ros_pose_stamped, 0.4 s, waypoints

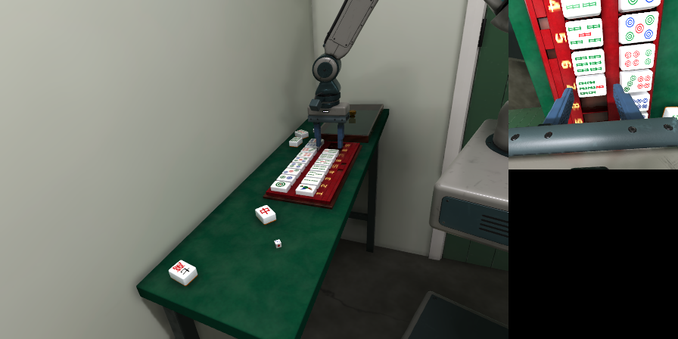R 527 -42 57, 0 0 -100, 96 27 0, 56. Camera 52 693 421, 68 -59 -44, -70 -70 -14
pose: {position: {x: 0.5274, y: -0.0416, z: 0.0566}, orientation: {x: 0.606, y: 0.795, z: 0.000, w: 0.001}}
gripper: {position: 0.0559}

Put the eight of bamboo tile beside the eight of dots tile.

pose: {position: {x: 0.5819, y: -0.0570, z: 0.0699}, orientation: {x: 0.790, y: 0.613, z: 0.000, w: 0.001}}
